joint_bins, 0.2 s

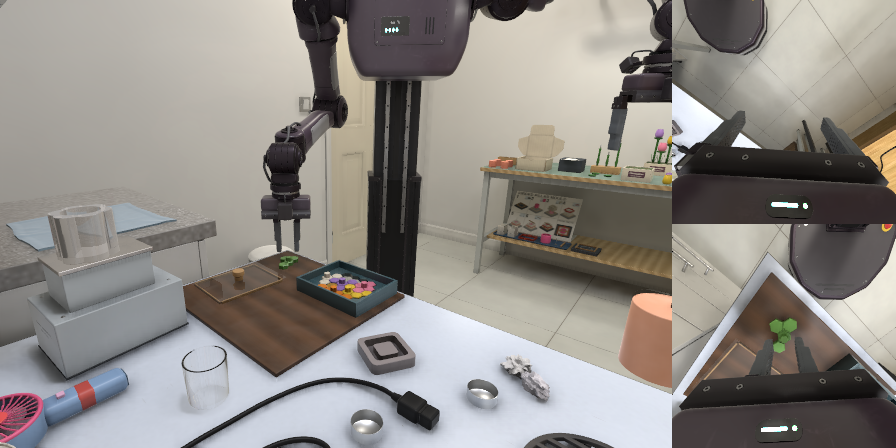R joints -33 -6 15 111 -14 -77 -8, 263 -279 56, 0 0 -100, -11 99 0, 30. L joints -14 105 -2 116 -68 6 119, 361 423 305, 0 0 -100, 0 100 0, 110. Torso joints 873. Base. Camera 1109 -116 370, -96 -5 -29, -5 100 0

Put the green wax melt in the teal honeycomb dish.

130 132 128 122 121 132 137 70 128 128 128 128 128 128 128 255 128 128 128 128
